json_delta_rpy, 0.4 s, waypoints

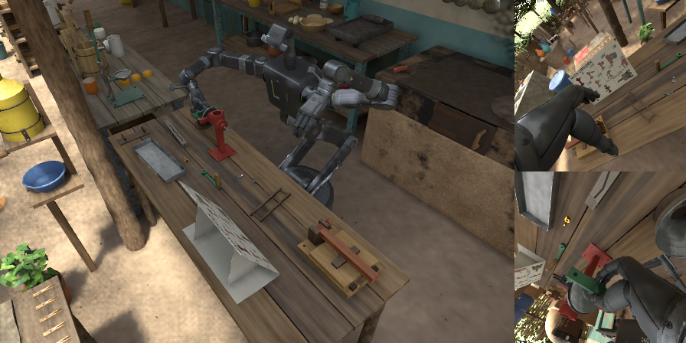R 458 -187 200, 0 100 -2, 1 -2 -100, 18, tips 15 30 124, 24 63 125, 6 64 125, -10 43 56, -22 42 51. L 352 455 397, 0 0 -100, -100 0 0, 96, tips 15 12 123, 21 -106 124, 4 -106 125, -13 -107 122, -28 -104 102. Base. Camera 1114 1246 1171, -41 -62 -67, -81 59 -5

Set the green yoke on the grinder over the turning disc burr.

{"right": {"position": {"x": 0.6, "y": 27.8, "z": 0.0}, "grip": 0.04, "thumb": {"thumb_x": 2.9, "thumb_y": 25.1, "thumb_z": -9.7}, "index": {"index_x": -1.9, "index_y": -13.3, "index_z": -4.7}, "middle": {"middle_x": -0.4, "middle_y": -12.7, "middle_z": -5.1}, "ring": {"ring_x": -0.3, "ring_y": -0.6, "ring_z": 0.2}, "little": {"little_x": 0.4, "little_y": 0.0, "little_z": 0.0}}, "left": {"position": {"x": 0.1, "y": 0.3, "z": -0.1}, "rotation": {"roll": -0.1, "pitch": 0.0, "yaw": 0.0}, "thumb": {"thumb_x": -0.1, "thumb_y": 0.0, "thumb_z": 0.0}}, "base": {"forward": 0.0, "left": 0.2, "turn_left": 0.0}}
